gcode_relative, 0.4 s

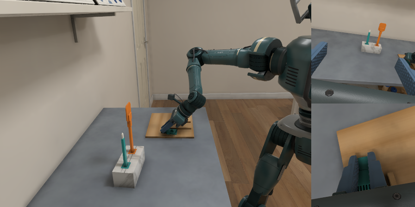R 409 -465 30, 44 -55 -71, -77 -63 1, 16. L 382 170 364, 65 -75 -14, -76 -65 -6, 110. Base. Camera 1025 264 534, -58 -73 -37, -77 63 -5

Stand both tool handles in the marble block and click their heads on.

T1 G91 G1 X1.4 Y4.1 Z23.7 A-0.4 B0.3 C0.5 S0.2
